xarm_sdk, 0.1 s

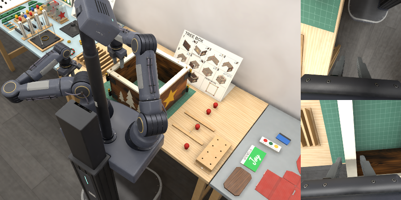R 358 231 237, 0 0 -100, -12 -99 0, 46. L 152 426 163, 0 0 -100, -100 -8 0, 30. Base. Camera -523 -569 1313, 54 35 -77, 56 -83 1
right.set_servo_cartesian([358.0, 231.1, 237.5, 180.0, -0.1, -7.1])
right.set_gripper_position(354)
left.set_servo_cartesian([152.1, 426.1, 163.1, 180.0, -0.1, -85.4])
left.set_gripper_position(229)
base.move(0.0, 0.0, 0.0)

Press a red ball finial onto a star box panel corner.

right.set_servo_cartesian([358.5, 230.9, 256.8, 180.1, -0.2, -7.0])
left.set_servo_cartesian([152.1, 426.0, 163.2, 180.0, -0.1, -85.4])
base.move(0.1, 0.0, 0.0)
